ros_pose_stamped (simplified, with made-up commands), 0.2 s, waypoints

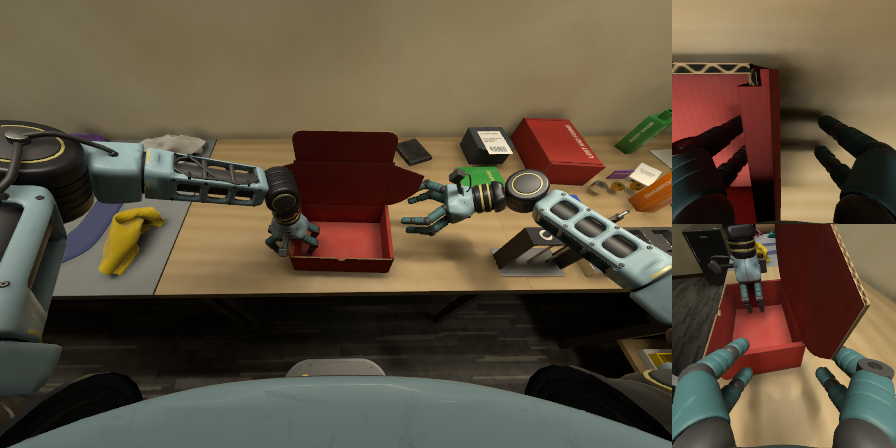R 469 -184 122, 19 85 -50, 98 -22 0, 73, tips 19 -44 131, 19 45 131, -19 44 131, -19 -44 131. L 438 104 13, 0 1 -100, 5 100 1, 68, tips 19 42 127, 19 -41 127, -19 -41 127, -19 42 127. Base. Head -1 56. Camera 121 -1 584, 56 -1 -83, -1 -100 0
right_pose: {position: {x: 0.4692, y: -0.1841, z: 0.1216}, orientation: {x: -0.676, y: -0.540, z: -0.391, w: 0.314}}
right_gripper: {position: 0.0725}
right_thumb: {thumb_x: 0.0186, thumb_y: -0.0438, thumb_z: 0.1311}
right_index: {index_x: 0.0186, index_y: 0.0449, index_z: 0.1308}
right_middle: {middle_x: -0.0186, middle_y: 0.0441, middle_z: 0.1309}
right_ring: {ring_x: -0.0186, ring_y: -0.0441, ring_z: 0.1312}
left_pose: {position: {x: 0.4376, y: 0.1037, z: 0.0131}, orientation: {x: 0.027, y: 1.000, z: 0.003, w: 0.001}}
left_gripper: {position: 0.0675}
left_thumb: {thumb_x: 0.0186, thumb_y: 0.0423, thumb_z: 0.1273}
left_index: {index_x: 0.0186, index_y: -0.0414, index_z: 0.1267}
left_middle: {middle_x: -0.0186, middle_y: -0.0414, middle_z: 0.1267}
left_ring: {ring_x: -0.0186, ring_y: 0.0420, ring_z: 0.1267}
base: {forward: 0.0000, left: 0.0000, turn_left: 0.000}
head: {pan: -0.014, tilt: 0.980}

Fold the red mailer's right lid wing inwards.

right_pose: {position: {x: 0.4417, y: -0.1756, z: 0.1211}, orientation: {x: -0.694, y: -0.516, z: -0.402, w: 0.301}}
right_gripper: {position: 0.0720}
right_index: {index_x: 0.0186, index_y: 0.0442, index_z: 0.1308}
right_middle: {middle_x: -0.0186, middle_y: 0.0442, middle_z: 0.1308}
right_ring: {ring_x: -0.0186, ring_y: -0.0441, ring_z: 0.1313}
left_pose: {position: {x: 0.4368, y: 0.1044, z: 0.0022}, orientation: {x: 0.025, y: 0.999, z: 0.023, w: 0.002}}
left_gripper: {position: 0.0735}
left_thumb: {thumb_x: 0.0186, thumb_y: 0.0416, thumb_z: 0.1267}
left_index: {index_x: 0.0186, index_y: -0.0479, index_z: 0.1286}
left_middle: {middle_x: -0.0186, middle_y: -0.0440, middle_z: 0.1276}
left_ring: {ring_x: -0.0186, ring_y: 0.0419, ring_z: 0.1268}
base: {forward: 0.0000, left: 0.0001, turn_left: 0.000}
